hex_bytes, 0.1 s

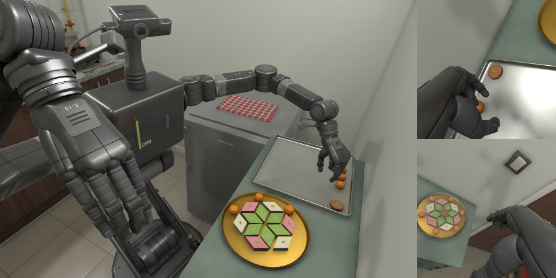R -120 258 236, 0 100 0, 76 0 -66, 96, tips 15 -12 123, 21 106 124, 4 106 125, -13 107 122, -28 104 102. L 426 594 653, 0 100 0, -38 0 93, 23, tips 15 -20 124, 15 -74 125, 7 -43 74, -9 -40 66, -21 -39 59. Base. Camera 655, 1 57 82, 100 -2 0

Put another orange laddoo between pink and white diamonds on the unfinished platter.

8028048008008008000008008008008008008008008008008008008008008008006F67E780180580378BC1C800800800800800800800800800800800800800800800800800800
